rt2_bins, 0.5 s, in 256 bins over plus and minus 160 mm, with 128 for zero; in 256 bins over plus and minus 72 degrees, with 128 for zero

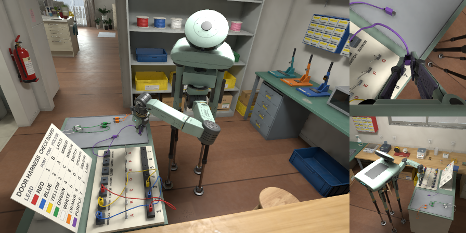R 448 -315 141, -26 -19 -95, -83 54 12, 13. Base. Camera 1381 -20 861, -84 -8 -54, -14 99 7

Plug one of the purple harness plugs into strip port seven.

0 169 154 109 101 134 77 255 128 128 128
